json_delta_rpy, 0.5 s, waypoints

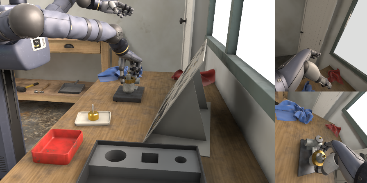R 553 -82 94, 0 0 -100, 51 86 0, 53, tips 15 12 124, 24 80 125, 6 80 125, -10 43 56, -22 42 51. L 489 242 346, 86 -15 -50, -29 -93 -23, 96, tips 15 12 123, 21 -106 124, 4 -106 125, -13 -107 122, -28 -104 102. Base. Camera 719 -1099 396, -12 94 -33, 99 13 1

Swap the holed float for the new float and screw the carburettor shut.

{"right": {"position": {"x": -5.5, "y": -2.0, "z": 53.7}, "rotation": {"roll": -0.2, "pitch": 0.5, "yaw": 0.9}, "grip": 0.40, "thumb": {"thumb_x": 0.3, "thumb_y": 9.9, "thumb_z": -0.9}, "index": {"index_x": -0.7, "index_y": -6.3, "index_z": -0.2}, "middle": {"middle_x": 0.2, "middle_y": -5.4, "middle_z": -1.0}, "ring": {"ring_x": -0.1, "ring_y": 0.1, "ring_z": 0.0}, "little": {"little_x": 0.4, "little_y": 0.0, "little_z": -0.1}}, "left": {"position": {"x": -0.2, "y": -0.3, "z": 0.2}}, "base": {"forward": 0.1, "left": 0.0, "turn_left": 0.0}}
